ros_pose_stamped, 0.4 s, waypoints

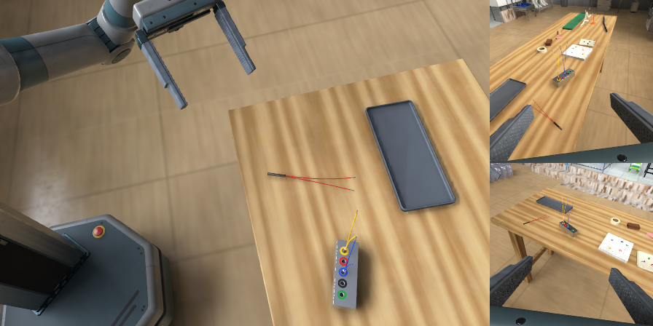R 561 -20 293, 33 75 -57, 91 -41 -1, 128. L 388 524 249, 78 -36 -52, -35 -93 12, 128. Camera 703 230 748, -33 34 -88, 83 55 -10
right_pose: {position: {x: 0.5613, y: -0.0203, z: 0.2934}, orientation: {x: -0.745, y: -0.480, z: -0.386, w: 0.257}}
right_gripper: {position: 0.1280}
left_pose: {position: {x: 0.3876, y: 0.5242, z: 0.2491}, orientation: {x: 0.863, y: -0.128, z: 0.470, w: 0.137}}
left_gripper: {position: 0.1280}

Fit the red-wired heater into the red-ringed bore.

right_pose: {position: {x: 0.5612, y: -0.0209, z: 0.2934}, orientation: {x: -0.745, y: -0.480, z: -0.386, w: 0.257}}
left_pose: {position: {x: 0.4027, y: 0.5238, z: 0.2334}, orientation: {x: 0.880, y: -0.106, z: 0.445, w: 0.128}}
left_gripper: {position: 0.1001}
